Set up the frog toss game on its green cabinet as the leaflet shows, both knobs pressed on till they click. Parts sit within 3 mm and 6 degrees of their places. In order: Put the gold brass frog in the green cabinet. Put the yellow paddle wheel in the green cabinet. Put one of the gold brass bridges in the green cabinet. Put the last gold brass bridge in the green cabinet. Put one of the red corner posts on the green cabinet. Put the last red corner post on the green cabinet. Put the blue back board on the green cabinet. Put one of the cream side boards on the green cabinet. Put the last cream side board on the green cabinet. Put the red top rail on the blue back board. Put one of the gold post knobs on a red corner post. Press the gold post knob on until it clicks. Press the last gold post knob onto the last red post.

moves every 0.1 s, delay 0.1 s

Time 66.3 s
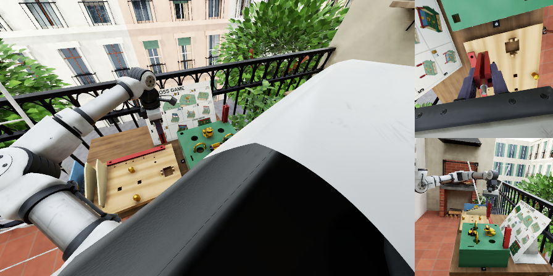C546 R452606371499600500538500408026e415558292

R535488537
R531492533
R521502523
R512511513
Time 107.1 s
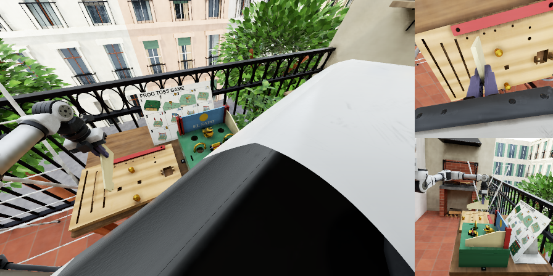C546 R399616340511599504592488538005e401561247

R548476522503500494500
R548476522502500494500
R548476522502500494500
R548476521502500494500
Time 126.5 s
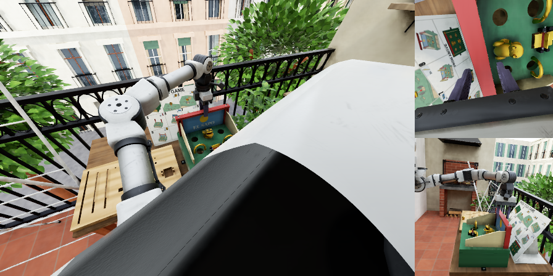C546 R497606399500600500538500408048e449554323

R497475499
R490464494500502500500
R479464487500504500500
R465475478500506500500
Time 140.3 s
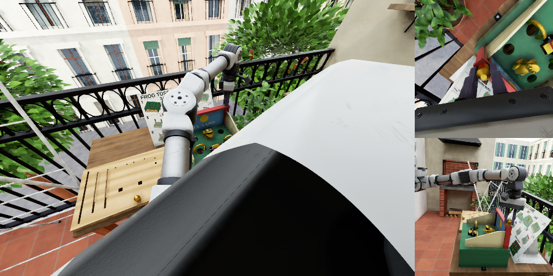C546 R527600412500600502487502401023e483556334

hold
hold
hold
R500508501
R500503501
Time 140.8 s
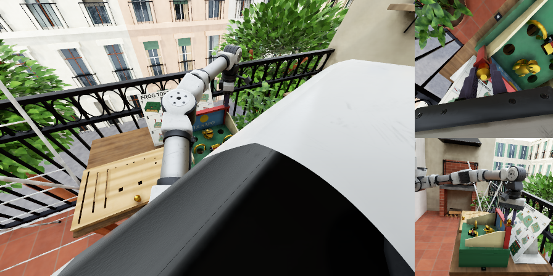C546 R527600412500600502487502401023e483556334

R500499500
R500496500
hold
hold
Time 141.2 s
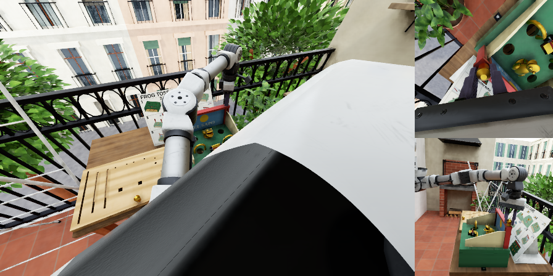C546 R527599412500600501487501401023e483555333

hold
R500501500
R500504500500500500523
hold
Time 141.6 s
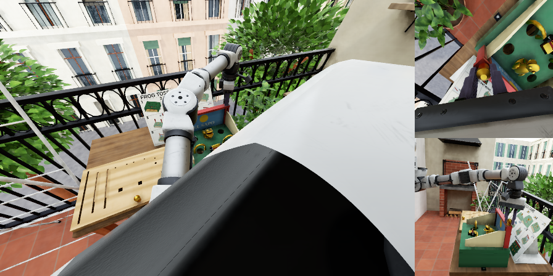C546 R527600412500600501487501401023e483556333

hold
hold
hold
hold
hold
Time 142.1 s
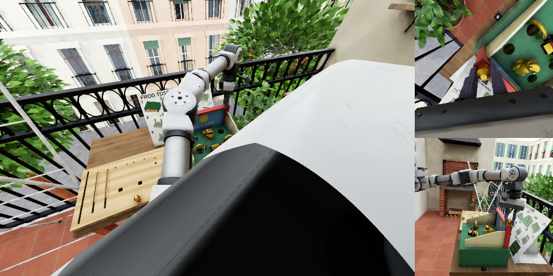C546 R527600412500600501487501401033e483556333

hold
hold
hold
R500489499
R499477498
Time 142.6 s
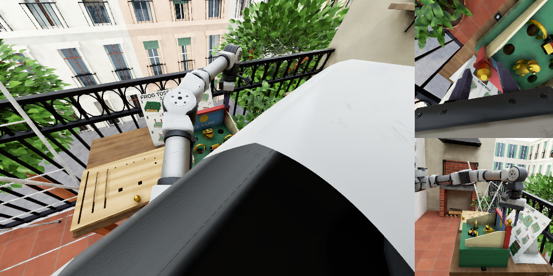C546 R527599412500600501487501401046e483555333

R494468494
R487471488
R476484477
R468499467
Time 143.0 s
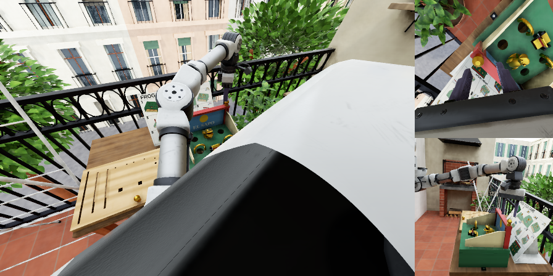C546 R522589407500600501487501401046e476549331

R462508460
R460511458
R460512458
R460513458
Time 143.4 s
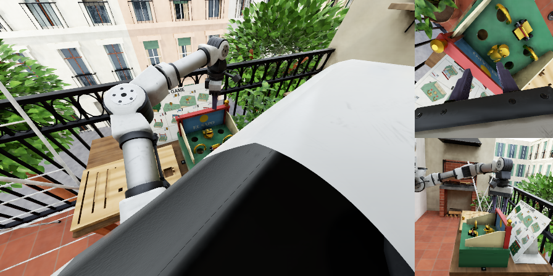C546 R507593391499600502487501401046e449547321

R460513458
R459513458
R460513458
R460513458
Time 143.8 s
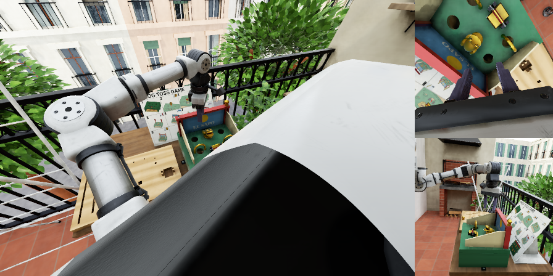C546 R491598374499600501487501401046e430548307

R460513459
R459513459
R459514459
R460513458499501500500
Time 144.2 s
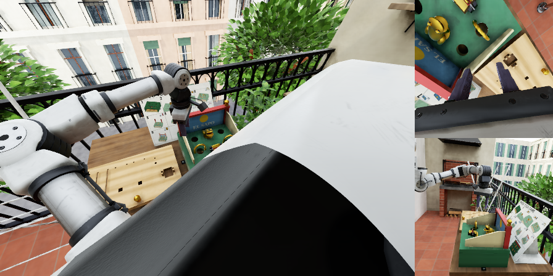C546 R474604357499600501487501401046e415550288

R460513458
R460513459
R460514459
R460514459
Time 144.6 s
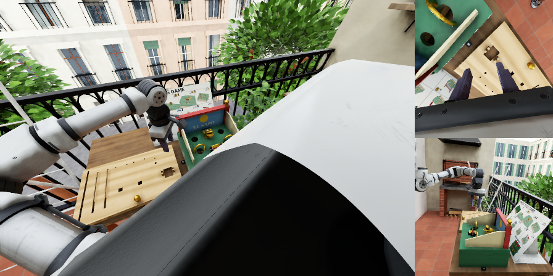C546 R458609340499600500486500401046e405554267

R460513459
R460513459
R460514459
R460516460500500501500
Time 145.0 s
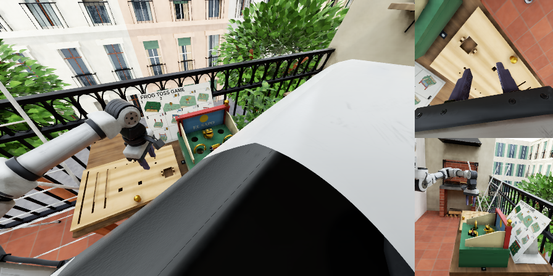C546 R442615324500600500486500401046e401560243

R463522462
R467530466
R474540474
R482546481
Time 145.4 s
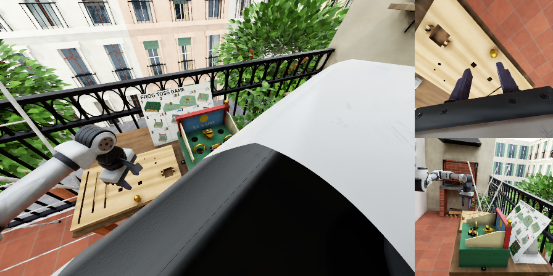C546 R429626310499600500486500401046e403568223

R491542490
R496531496
R499517500
hold
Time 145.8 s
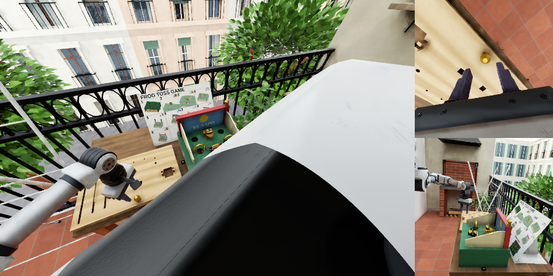C546 R426640307499600500486499401046e403574220

hold
hold
R502507498
R503516496500499500500
R504523496
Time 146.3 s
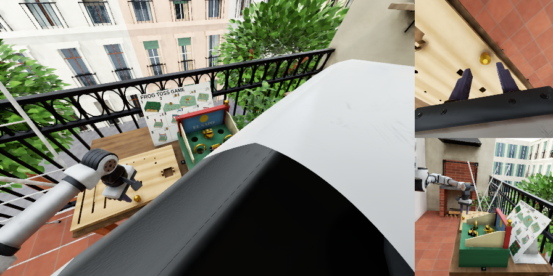C546 R426642307499600500486499401046e403575220

R502525498
R501522499
R501517500
R501509500
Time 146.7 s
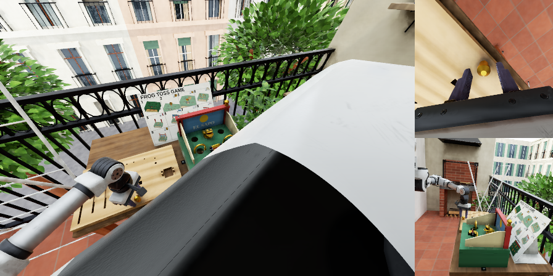C546 R427651306499600500487499401046e403580220

hold
hold
R499500500500500500460
R499500500500500500460
R500500500500500500460
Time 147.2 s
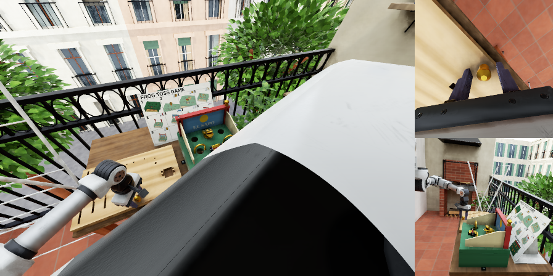C546 R427653306499600500487499401046e403580220

hold
R500500500500500500461
hold
hold
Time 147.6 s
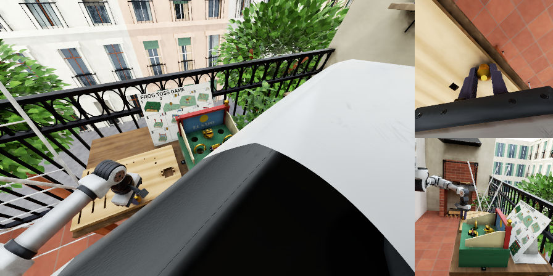C546 R427653306499600500487499401023e403580220

hold
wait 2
R500489501
R501477502
R503464507
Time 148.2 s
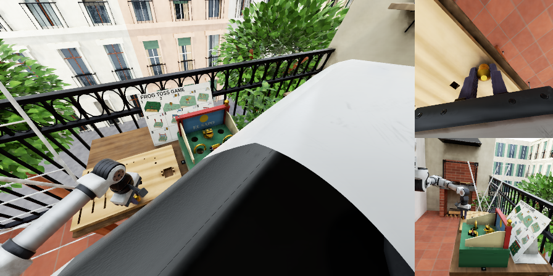C546 R427648306499600500487500401023e403578220

R507458513e497482516
R512457523e494482526
R516461531e493484537
R519466539
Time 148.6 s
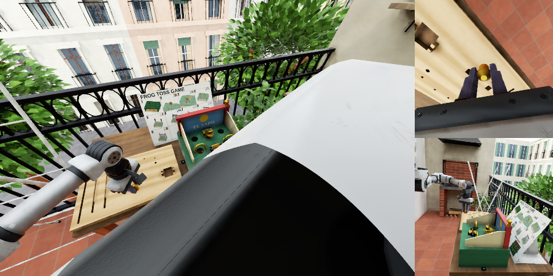C546 R432632315499600500487500401023e401570229

R521472542
R522475544
R522476544
R522475544
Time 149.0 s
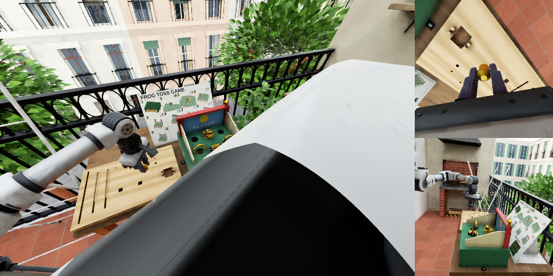C546 R440621332499600499487499401023e401564251

R522475544
R521475544
R521476544
R522476544
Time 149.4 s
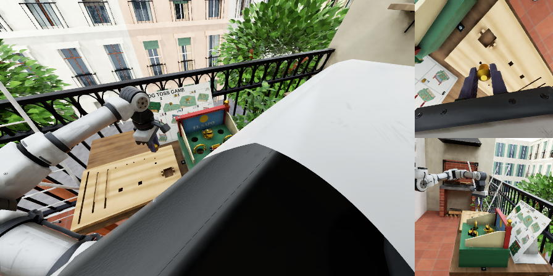C546 R449611350499600500487499401023e405558271

R522475544
R522475544
R522476544
R522476544
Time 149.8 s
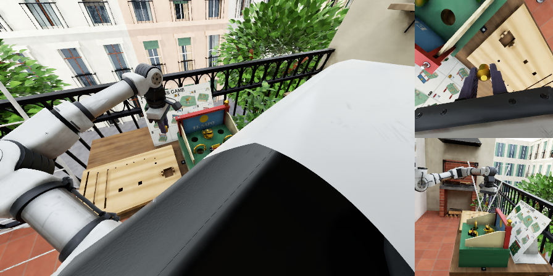C546 R458601368499600500487500401023e414553289

R521477543
R519480538
R516485532
R511497522
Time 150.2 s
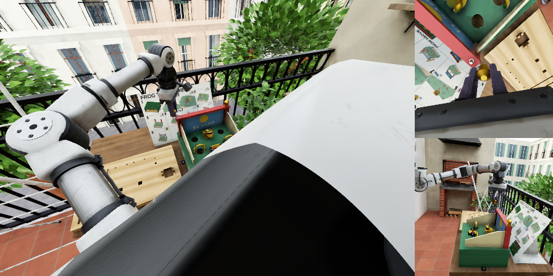C546 R466592383499600500487500401023e426550303

R506508512
R501510505
hold
R500500500
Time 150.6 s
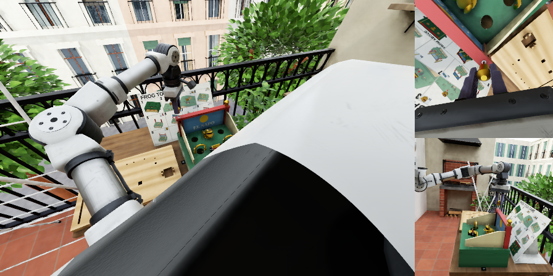C546 R467595387499600501487500401023e428551306

hold
hold
R501504500500499499500
R502509499
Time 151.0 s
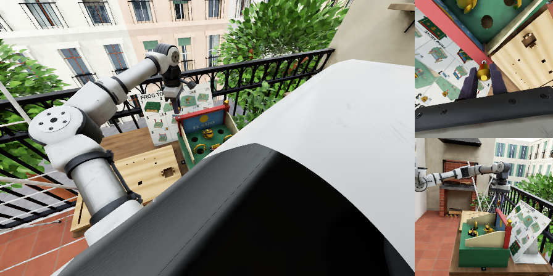C546 R467595387499600501488501401023e428551306

R501511499500500499500
R500510500
R500510500
R500511500
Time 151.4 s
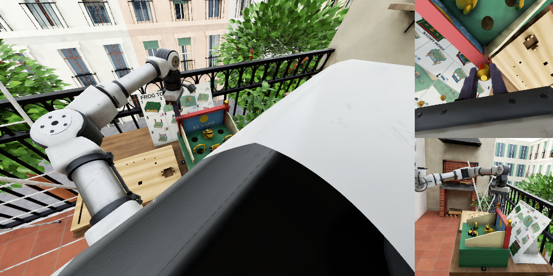C546 R468599387500600501488501401023e427553306

R500508500
R500504500
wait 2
R501505500
R501508500
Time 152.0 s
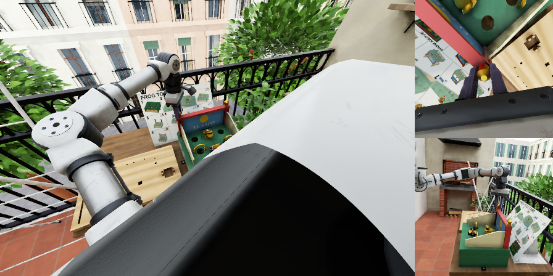C546 R468601387500600501488501401023e426554306

R500510500
R500512500
R500512500
hold
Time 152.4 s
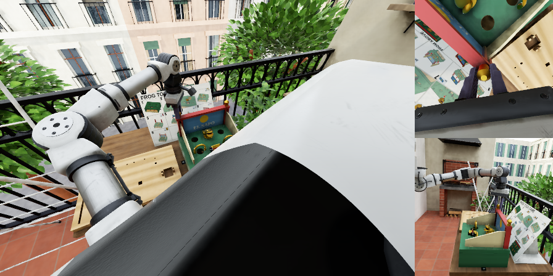C546 R467601387499600502488501401023e426555306

hold
R500507500
R500502500
R500499500
R500496500
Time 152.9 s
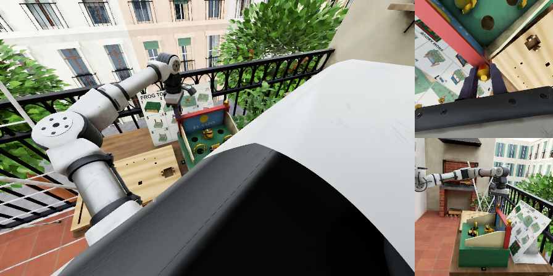C546 R468601387500600501488501401023e426554306

hold
hold
hold
R500501500
R500504500500500500523
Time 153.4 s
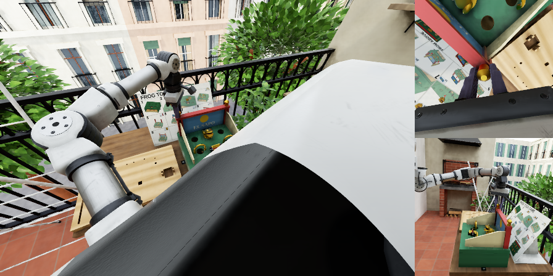C546 R468600386500600501488501401023e426554306

hold
hold
R500501500
hold
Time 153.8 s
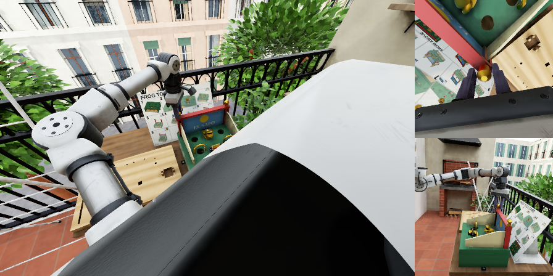C546 R468601387500600501488501401044e426554306

hold
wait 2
R500489500
R501477499
R503465494
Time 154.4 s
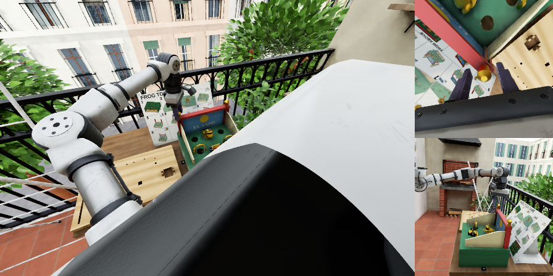C546 R468599386500600501488501401046e427552306

R506461486
R510463474
R513471465
R513481466
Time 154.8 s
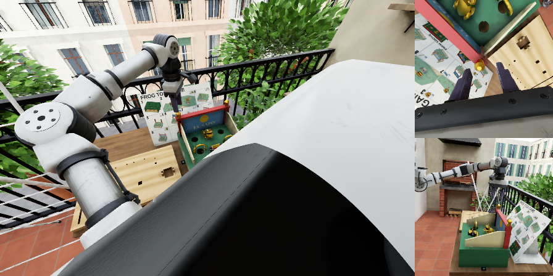C546 R471584379500600501488501401046e426545301

R510487474
R506494486
hold
hold
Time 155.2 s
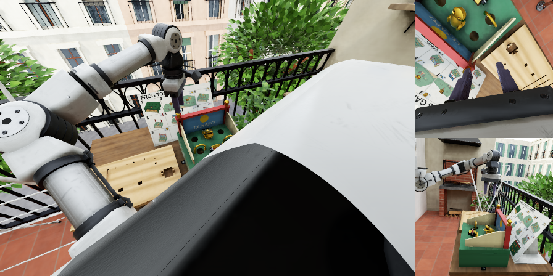C546 R474580370500600501488501401046e424543297

hold
hold
hold
hold
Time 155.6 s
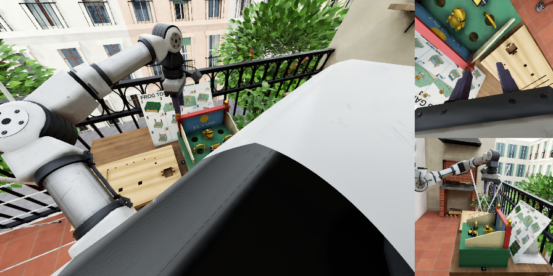C546 R474580370500600501488501401046e424543297

hold
hold
hold
hold
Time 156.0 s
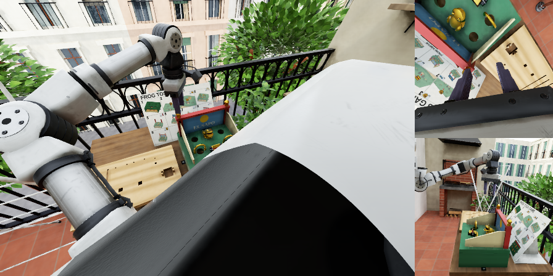C546 R474580370500600501488501401046e424543297

hold
